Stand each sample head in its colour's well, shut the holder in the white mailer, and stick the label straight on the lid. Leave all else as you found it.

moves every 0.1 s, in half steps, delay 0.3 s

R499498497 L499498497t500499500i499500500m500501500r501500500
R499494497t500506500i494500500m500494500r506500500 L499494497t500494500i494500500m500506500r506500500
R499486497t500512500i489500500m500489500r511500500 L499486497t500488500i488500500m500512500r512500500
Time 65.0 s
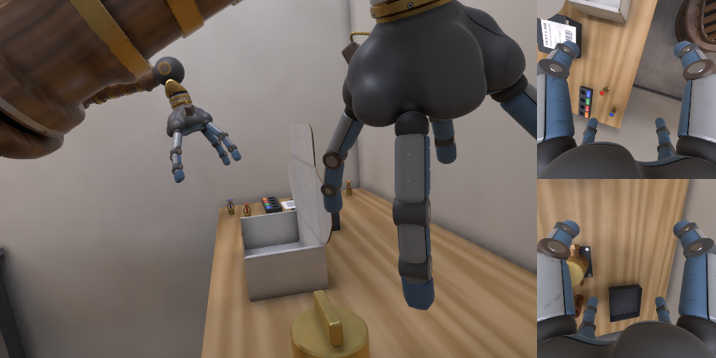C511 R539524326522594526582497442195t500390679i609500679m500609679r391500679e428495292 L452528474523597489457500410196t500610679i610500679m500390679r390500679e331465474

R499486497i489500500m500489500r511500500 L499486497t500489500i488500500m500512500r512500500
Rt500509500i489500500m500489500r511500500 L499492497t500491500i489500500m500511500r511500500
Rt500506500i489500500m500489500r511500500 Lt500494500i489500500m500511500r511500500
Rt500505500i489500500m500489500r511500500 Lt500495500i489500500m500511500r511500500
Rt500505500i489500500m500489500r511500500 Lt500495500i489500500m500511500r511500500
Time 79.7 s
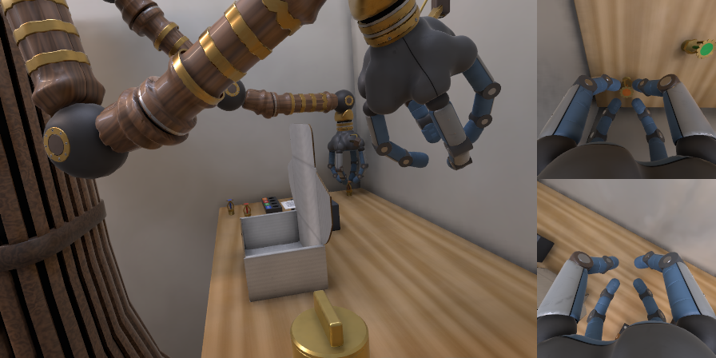C511 R559514360550579536497543410046t500467679i533500679m500533679r467500679e433499366 L569562540500600500438500421036t500528679i528500679m500472679r472500679e471476507

L498498500t500495500i495500500m500505500r505500500
Lt500495500i494500500m500506500r506500500
Lt500499499i498500499m500502499r501500499
L498496500t500496497i494500496m500506496r506500496
R498502500 L498480500t500493496i490500494m500511494r510500494
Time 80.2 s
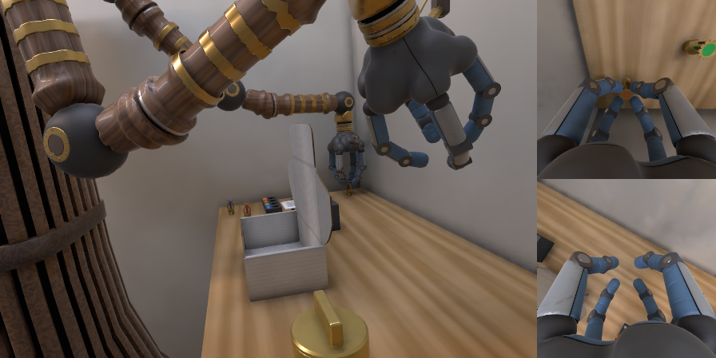C511 R559514360550579536497543410046t500467679i533500679m500533679r467500679e433499366 L569563540500600500438500421024t500521679i522500679m500478680r479500679e471476507

R498506500 L494460500t500491495i487500493m500513493r513500493
R496506500 L472448502
R496506500 L446448502
R496506500 L420468504t500492496i488499494
R498508500 L402490506r511501494
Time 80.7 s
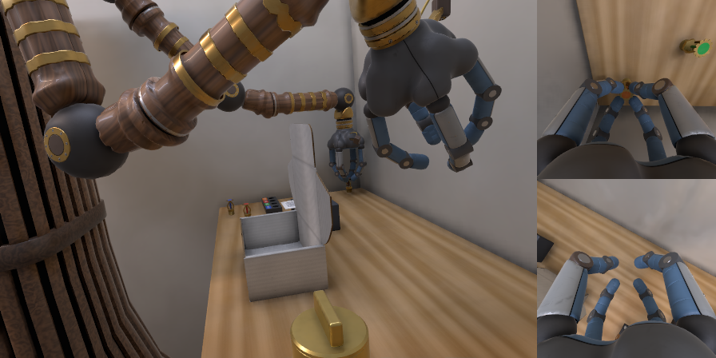C511 R560515360549579536497543410046t500467679i533500679m500533679r467500679e433499366 L569559540501600500438500421021t500520679i520500679m500480679r480500679e470477507

R498512500 L396500506
R498516500 L396502506
R498518500 L394502507
R498518498 L394502507
R498516498 L396502506
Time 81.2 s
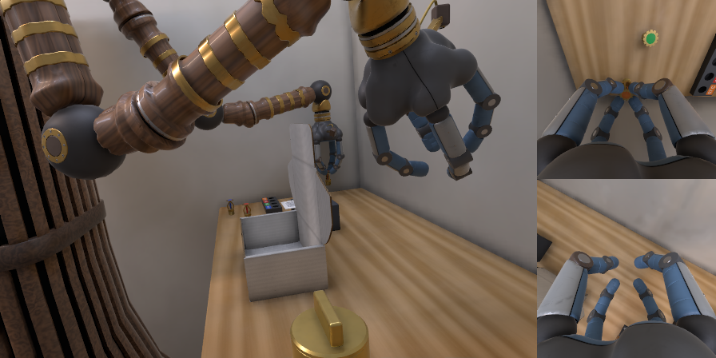C511 R559518360550579536497543410046t500467679i533500679m500533679r467500679e432500367 L548551541501600500438501422021t500520678i520500679m500480679r480499678e449490503

R496516500 L396502506
R496514500 L396500506
R498510500 L396500508
R498506500 L400502506
R498506500 L410506505
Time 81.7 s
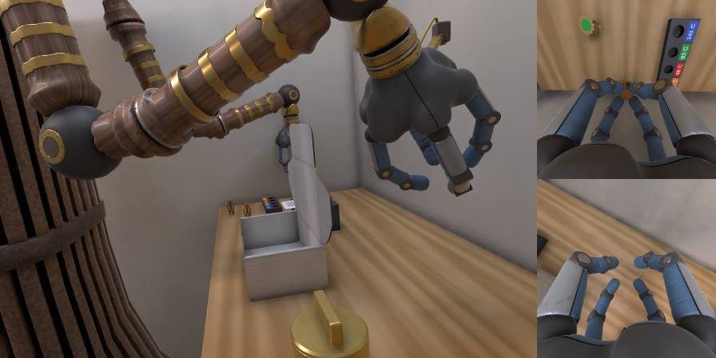C511 R559523360550579536497543410046t500467679i533500679m500533679r467500679e431500368 L522552543501600500438501422021t500520678i520500679m500480679r480500678e424499502

R498506500 L442516505
R498506500 L474526502i488498494m502513494r511502495
L492522503
hold
R498498500
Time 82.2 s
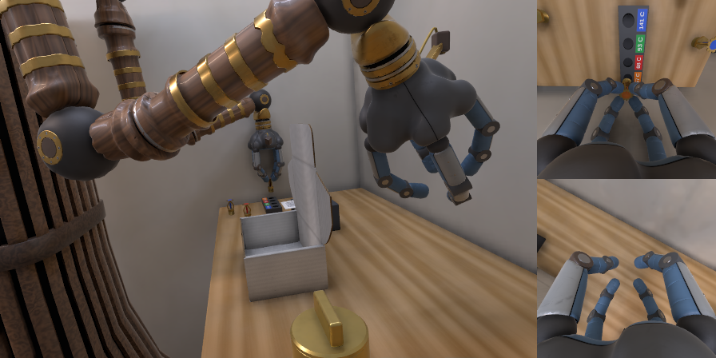C511 R559526360550579536497543410046t500467679i533500679m500533679r467500679e430500368 L496553544501600501438501422021t500520678i520500679m500480679r480500678e402502500

hold
L498500502
L502506502498500498500
L504512504
L504520504
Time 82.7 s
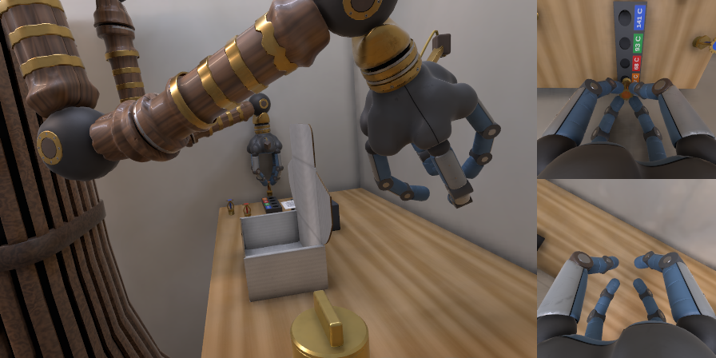C511 R559526360550579536497543410046t500467679i533500679m500533679r467500679e430500368 L495556544500600501438501421021t500520678i520500679m500480679r480500679e401502500

L500522502498500498500
L498522502
L498518502
hold
hold
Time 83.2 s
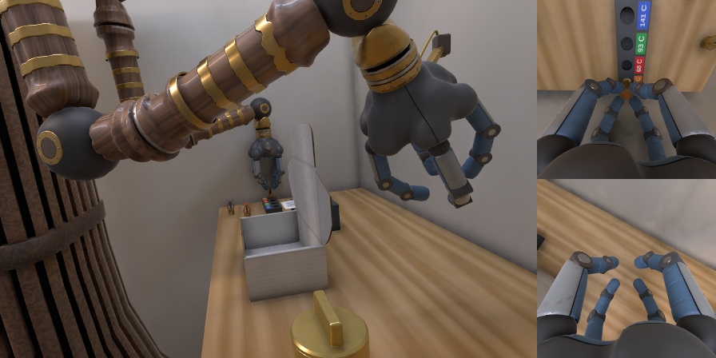C511 R559526360550579536497543410046t500467679i533500679m500533679r467500679e430500368 L495561545501600502438502421021t500520678i520500679m500480679r480500679e401502500

L498502502
hold
Lt500494498i491499496m501510495r509501496
Lt500498499i497500498m500503498r503500498
Lt500501500i501500500m500499500r499500500
Li501500500m500499500r499500500
Lt500502500i502500500m500498500r498500500
Lt500502500i502500500m500498500r498500500
Lt500506500i506500500m500494500r494500500
Lt500510500i510500500m500490500r490500500
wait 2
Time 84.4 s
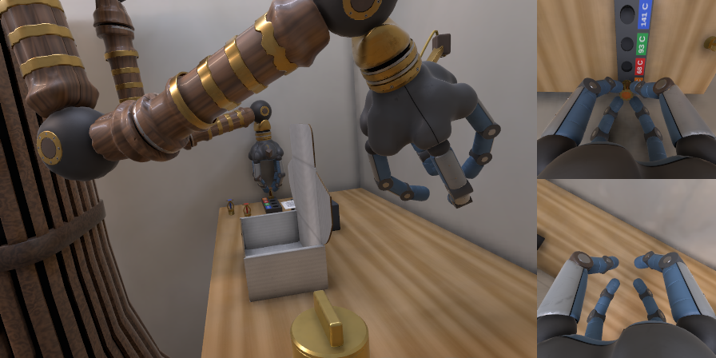C511 R559526360550579536497543410046t500467679i533500679m500533679r467500679e430500368 L496562545501600502438503421026t500522679i523500679m500477679r478500679e400502500

Li502500500m500498500
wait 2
L498498502
L498494502
L498478500
L492462497
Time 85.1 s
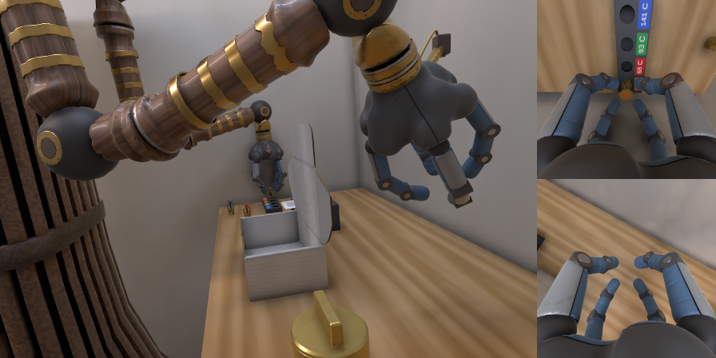C511 R559526360550579536497543410046t500467679i533500679m500533679r467500679e430500368 L496563545501600502438503421045t500532679i532500679m500468679r468500679e400502500

L466466481
L439478461
L422490448
L415498443
L413500443498500502500
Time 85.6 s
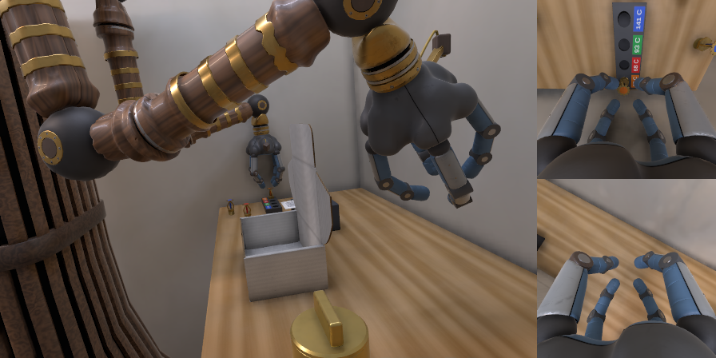C511 R559526360550579536497543410046t500467679i533500679m500533679r467500679e430500368 L493557543501600502438502421045t500532679i532500679m500468679r468500679e397502499

L415500445
L419502446
L428504452496500502500
L451514468e450482500
L475524486
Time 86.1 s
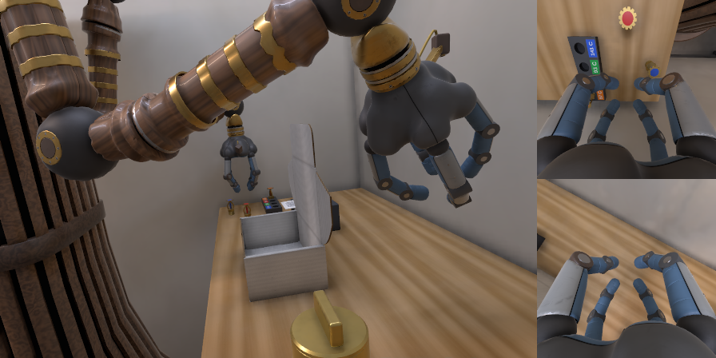C511 R559526360550579536497543410046t500467679i533500679m500533679r467500679e430500368 L472555529501600501438502421045t500532679i532500679m500468679r468500679e370498496

L492516497
L498506500
L498500500
hold
hold
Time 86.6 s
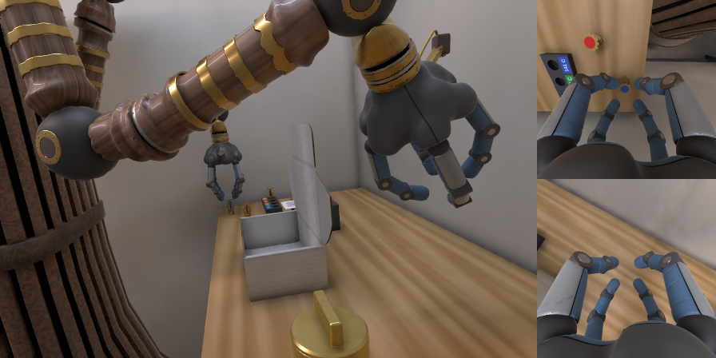C511 R559526360550579536497543410046t500467679i533500679m500533679r467500679e430500368 L459559520500600500438500421045t500532679i532500679m500468679r468500679e358494495

hold
L500510500t500495500i495500500m500506500r505500500
L504520502
L502518502t500495500i495500500m500506500r505500500
L500512500t500495500i495500500m500506500r506500500
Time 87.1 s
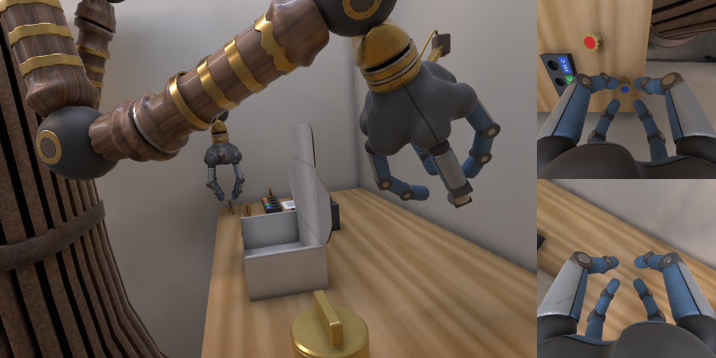C511 R559526360550579536497543410046t500467679i533500679m500533679r467500679e430500368 L459559520500600500438500421045t500532679i532500679m500468679r468500679e358494495

L498506500t500495500i495500500m500506500r505500500
L498502500t500495500i495500500m500506500r506500500
Lt500495500i494500500m500507500r506500500
Lt500495500i494500500m500507500r506500500
Lt500499500i497500500m500502499r506500500
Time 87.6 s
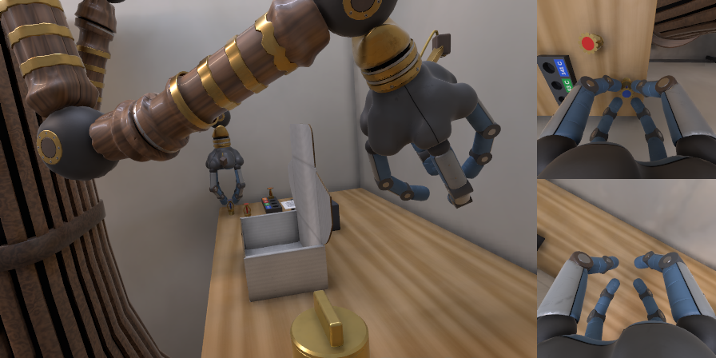C511 R559526360550579536497543410046t500467679i533500679m500533679r467500679e430500368 L460563520500600500438500421031t500526679i526500679m500475680r474500679e358494495

Lt500497498i496500498m500505497r503500498
L498496500t500494496i492500495m501510494r507500495
L498480500t500491495i488500493m501514493r511500493
L502462500t500490495i487499493m501515492r513500493
L522452498r512501494
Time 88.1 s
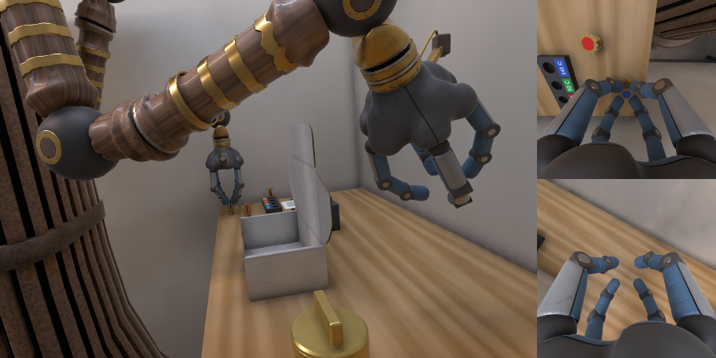C511 R559526360550579536497543410046t500467679i533500679m500533679r467500679e430500368 L460563520500600500438500421023t500522680i522500680m500480680r480500680e358494495

L548450494
L574468492t500491496
L594488490
L599498488
L597498488
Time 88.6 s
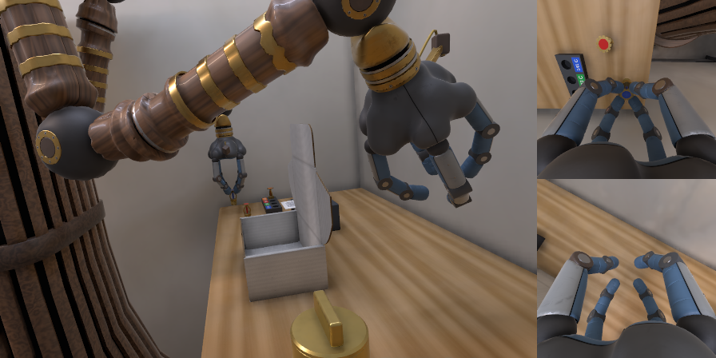C511 R559526360550579536497543410046t500467679i533500679m500533679r467500679e430500368 L465553519500600500438500421020t500521679i521501679m500481679r481499679e364496495

L591498489
L583502489
L552514494
L520524498
L502518500
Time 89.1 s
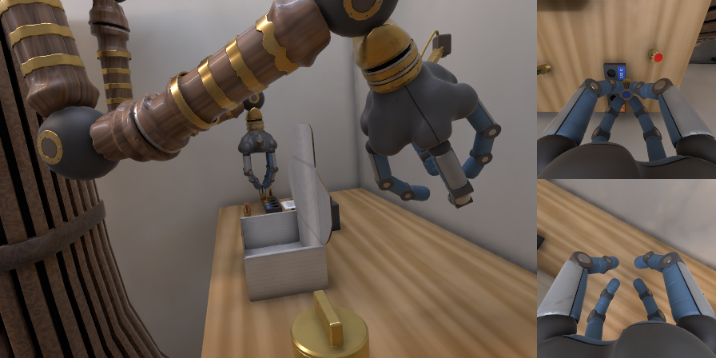C511 R559526360550579536497543410046t500467679i533500679m500533679r467500679e430500368 L492552516499600500438499421020t500521679i521501679m500481679r481500679e391501497

hold
hold
L498500502
hold
L498506500
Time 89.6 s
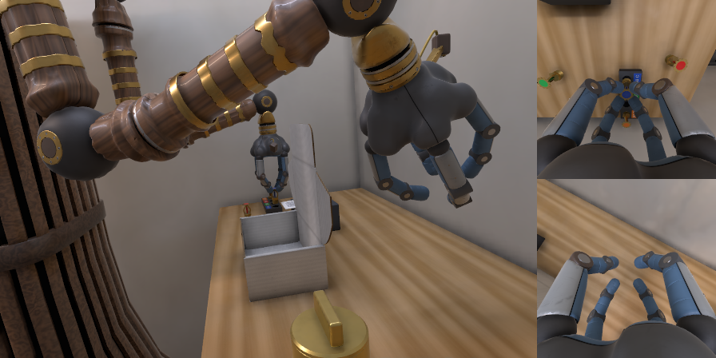C511 R559526360550579536497543410046t500467679i533500679m500533679r467500679e430500368 L499556515500600500438500421020t500521679i521501679m500481679r481500679e398502497

L496512498
L494516498
L496518500
L498520500
L498518500i487498494m501514493r512502494
